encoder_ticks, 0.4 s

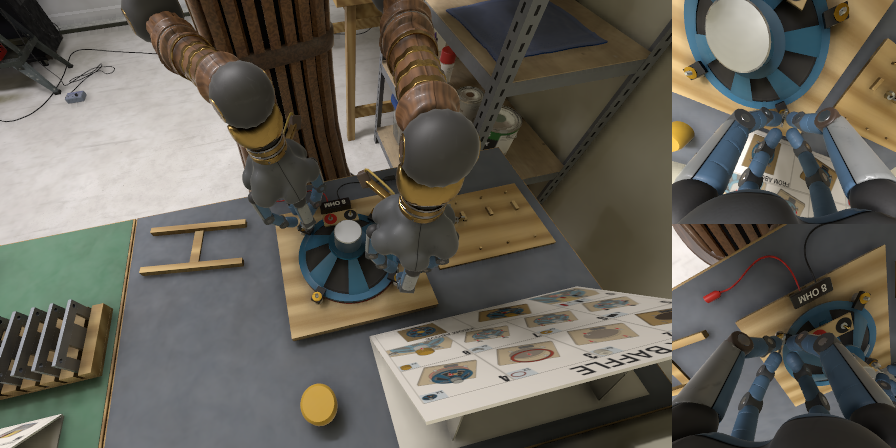R joints -12 -8 -1 109 7 -97 5, 471 -113 88, 3 13 -99, 99 16 5, 16, tips 0 -18 178, 18 0 179, 0 18 178, -18 0 179. L joints -15 21 -9 74 4 -95 -5, 656 17 90, -1 0 -100, -88 48 0, 17, tips 0 18 179, 18 0 179, 0 -18 179, -18 0 179. Torso joints 623. Base. Camera 860 -173 621, -53 18 -83, 39 92 -4
1913,1955,2032,3289,2126,939,2104,16,0,-18,178,18,0,179,0,18,178,-18,0,179,1879,2292,1944,2889,2088,965,1992,17,0,18,179,18,0,179,0,-18,179,-18,0,179,623,0,0,2048

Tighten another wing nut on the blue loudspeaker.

1874,1956,2067,3289,2132,937,1616,16,0,-18,178,18,1,179,0,18,178,-18,0,179,1822,2289,2025,2891,2056,966,2467,16,0,18,179,18,0,179,0,-18,179,-18,0,178,623,0,0,2048
